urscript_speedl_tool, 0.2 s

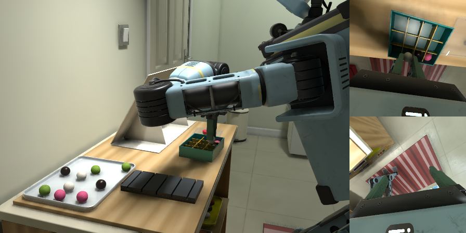R 471 208 1482, 1 100 0, 63 -1 78, 110. L 130 340 997, 0 100 0, 39 0 92, 23. Base. Camera 423, 1 27 96, 100 -2 0

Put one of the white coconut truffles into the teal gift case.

speedl(in_tool([0.000, 0.000, 0.000, 0.00, 0.00, 0.00]), a=5) # right
rq_move(0) # right
speedl(in_tool([-0.001, 0.000, 0.066, 0.00, 0.00, 0.04]), a=5) # left
rq_move(210) # left
set_base([0.000, 0.000, 0.00])
